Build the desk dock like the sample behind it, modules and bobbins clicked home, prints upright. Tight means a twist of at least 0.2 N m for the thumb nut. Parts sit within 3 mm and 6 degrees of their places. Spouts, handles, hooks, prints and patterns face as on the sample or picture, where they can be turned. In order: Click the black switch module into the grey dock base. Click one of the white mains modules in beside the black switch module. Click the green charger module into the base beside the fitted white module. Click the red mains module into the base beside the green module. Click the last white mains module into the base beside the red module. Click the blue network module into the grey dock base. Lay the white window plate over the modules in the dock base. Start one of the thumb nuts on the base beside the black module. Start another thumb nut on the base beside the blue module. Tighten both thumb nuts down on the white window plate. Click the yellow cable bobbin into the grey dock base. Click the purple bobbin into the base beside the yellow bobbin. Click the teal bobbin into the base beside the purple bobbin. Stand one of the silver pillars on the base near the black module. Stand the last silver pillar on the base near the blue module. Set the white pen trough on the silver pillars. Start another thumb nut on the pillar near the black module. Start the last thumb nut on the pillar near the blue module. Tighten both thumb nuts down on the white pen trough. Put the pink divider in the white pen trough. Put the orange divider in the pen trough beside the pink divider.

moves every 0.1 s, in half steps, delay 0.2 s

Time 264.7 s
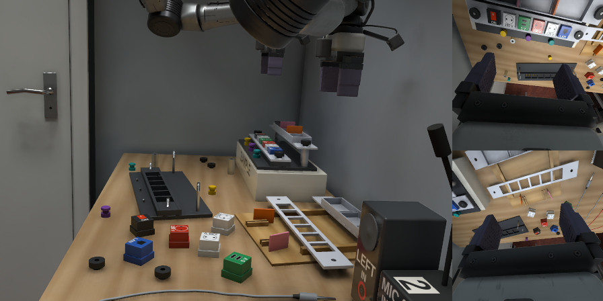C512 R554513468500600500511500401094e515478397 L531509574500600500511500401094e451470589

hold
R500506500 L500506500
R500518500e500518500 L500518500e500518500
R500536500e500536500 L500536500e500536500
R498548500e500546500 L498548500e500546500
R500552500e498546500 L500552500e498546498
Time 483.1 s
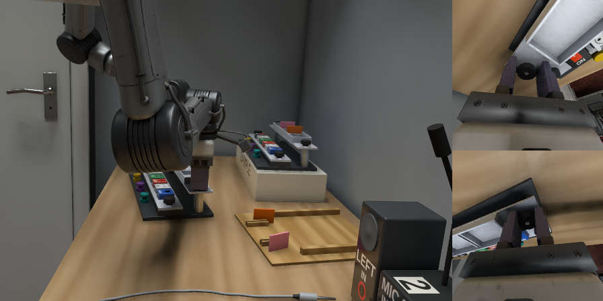C512 R487571488500600500506500400024e474528407 L463571566500600500426500433034e389493582

L502500498500408500500e481534460
L502500498500386500500
L502502498500380500500
L502502498500380500500
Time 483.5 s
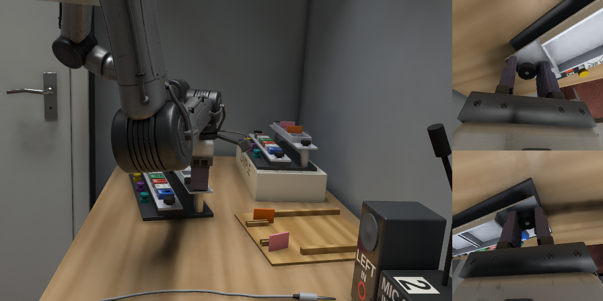C512 R487571488500600500506500400024e474528407 L463571566500600500463500407034e387497578

L500500498500382500500
L500500498500382500500
L502500498500382500500e497554413
L502502498500384500500
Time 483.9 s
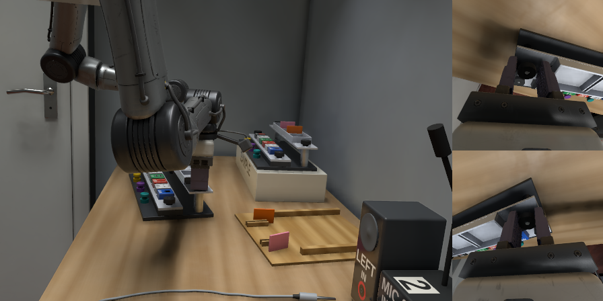C512 R487571488499600500506500400024e474528407 L463571566500600500548500412034e383507565

L502502498500384500500
L502500498502382500500
L502500498502382500500
L502500498500382500500
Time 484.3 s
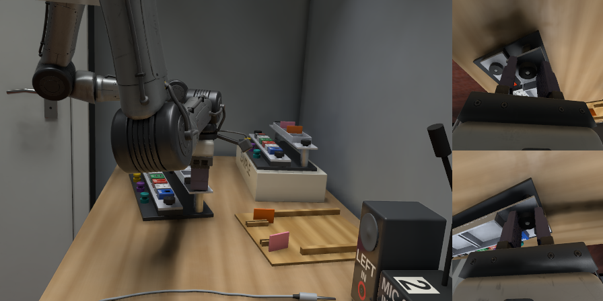C512 R487571488499600500506500400024e474528407 L463571566500600499595500470034e384518546

L502500498500382500500
L502500498500384500500
L502500498502384500500e559520416
L502500498502382500500
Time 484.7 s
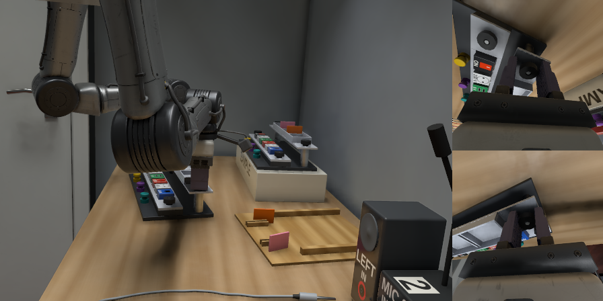C512 R487571488500600500506500400024e474528407 L463571566500600500578500563034e392526525

L504500498500390500466
L504500498500432500500
L502500500502476502500
hold
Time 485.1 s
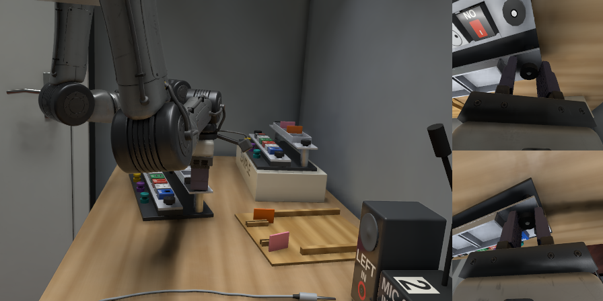C512 R487571488499600500506500400024e474528407 L463571565500600499508501600034e406529507

hold
hold
hold
hold
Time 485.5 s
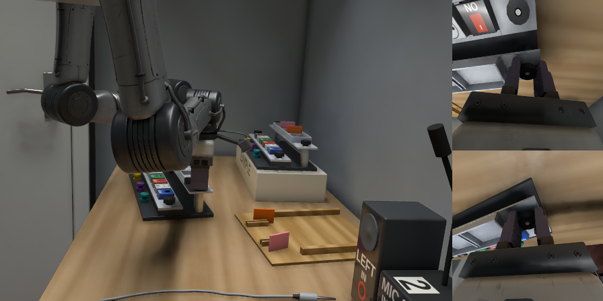C512 R487571488500600500506500400024e474528407 L462571566499600501504499600024e408529505

L504500496498550498500e463498535
L504500496498598498500
L504500496498618500500
L504500496498620500500e432480593
L502500494498620500500
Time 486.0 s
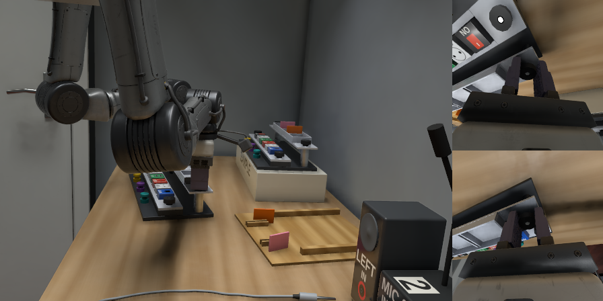C512 R487571488500600500506500400024e474528407 L462571566500600501547500588024e401529512

L502500494498620500500
L502500494498620500500
L502500494498618502500
L502500494498618502500
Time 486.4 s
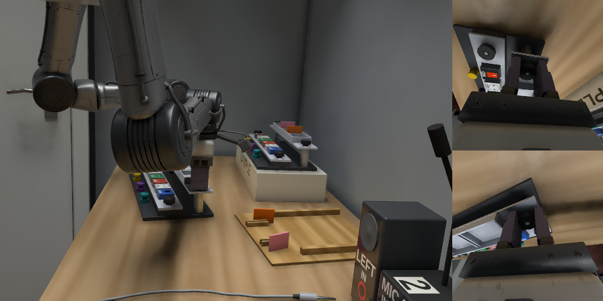C512 R487571488500600500506500400024e474528407 L463571566500600501598499519024e388524531

L502500494500618502500
L500500494500618502500
L500500494500618502500
L500500494500618502500
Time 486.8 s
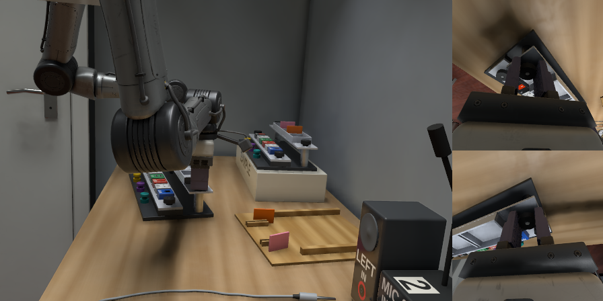C512 R487571488500600500506500400024e474528407 L463571566501600500578500437024e383515551

L500500494500620502500
L500500496500620502500
L500500496500618502500
L500500496502618502500
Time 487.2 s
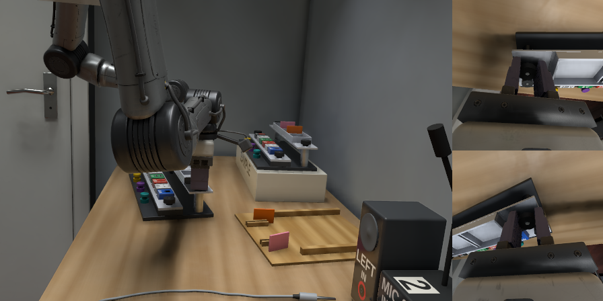C512 R487571488500600500506500400024e474528407 L463571566501600500512500401024e384504569

L500500496502610500500
L500500498500572500500
hold
hold
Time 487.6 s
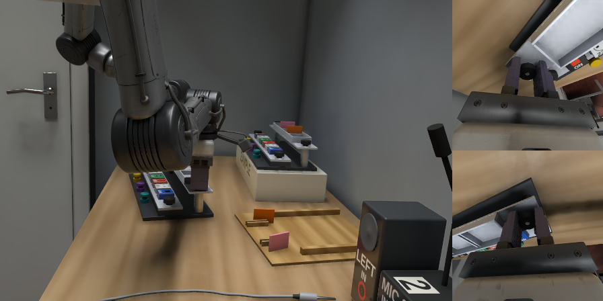C512 R487571488499600500506500400024e474528407 L463571566500600500433500426024e389494581

hold
L500500498500500500500
hold
hold
hold
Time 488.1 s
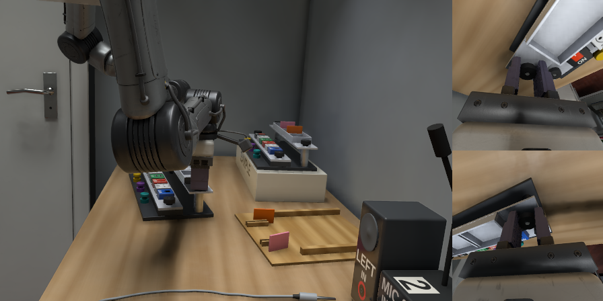C512 R487571488499600500506500400024e474528407 L463571566500600500424500435024e389493582

L500500498500498500510
hold
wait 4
L504500498500480500500
L504500498500434500500
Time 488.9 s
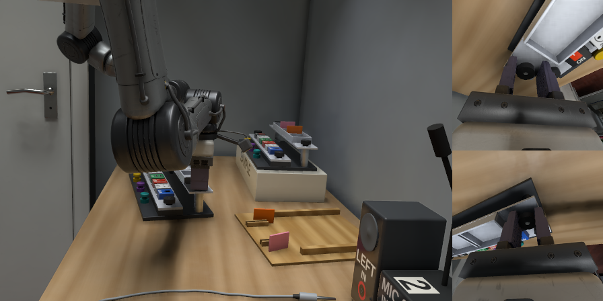C512 R487571488499600500506500400024e474528407 L462571565500600500425500434034e389493582

L502500500500396500500
L502500498500380500500
L502500498502380500500e479548440
L502500498502380500500
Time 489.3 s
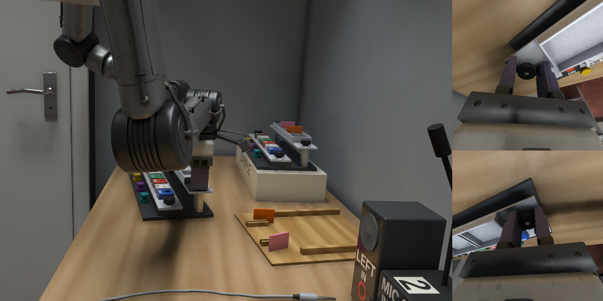C512 R487571488500600500506500400024e474528407 L463571566500600500459500409034e387497578

L502500498500378500500
L502500498500378500500
L502502498500378500500
L502502498500378500500
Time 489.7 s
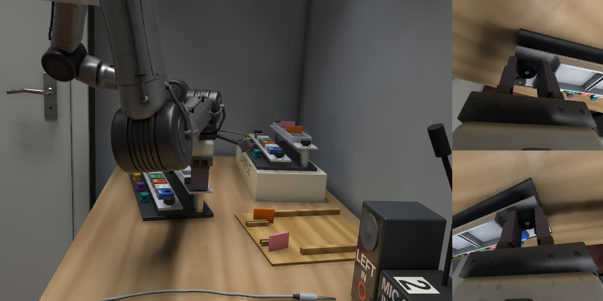C512 R487571488499600500506500400024e474528407 L463571566500600500545500411034e383507564

L500502498500380500500
L500500498502380500500
L502500498502380500500
L504500498500378500500
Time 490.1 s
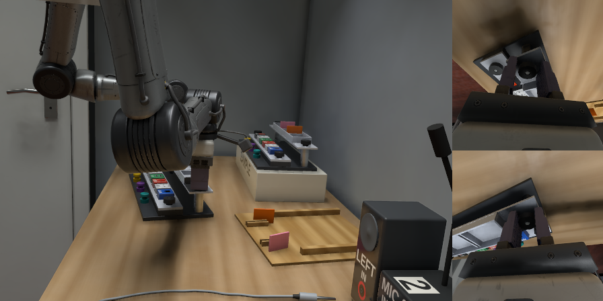C512 R487571488499600500506500400024e474528407 L463571566500600499598500480034e384518545

L502500498500398500466
L502500498502444500500
L502500500502484500500
L502500500
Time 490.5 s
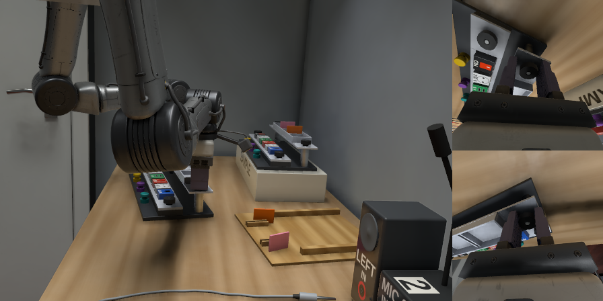C512 R487571488499600500506500400024e474528407 L462571565500600499580500560034e392526525

hold
hold
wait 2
L500500498500552500500
L500500498500602500500
